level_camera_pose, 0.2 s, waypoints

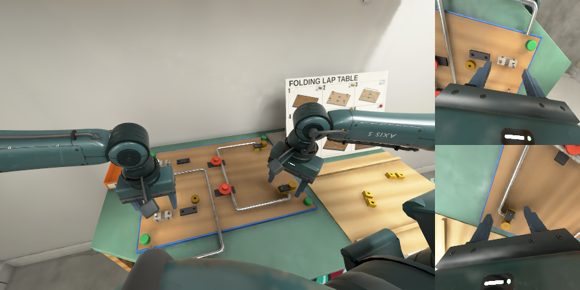R 188 392 278, 1 100 -1, -77 2 63, 66. L -150 398 216, 1 100 0, -97 0 -23, 67. Base. Head -19 41. Camera 468, 0 66 75, 100 0 0
R547598320501600499423502563066 L463600304501600500403500477067 B500500500 E500500

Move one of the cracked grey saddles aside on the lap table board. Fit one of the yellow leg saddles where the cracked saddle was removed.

R563598320501600499444502583066 L463600304501600500403501477067
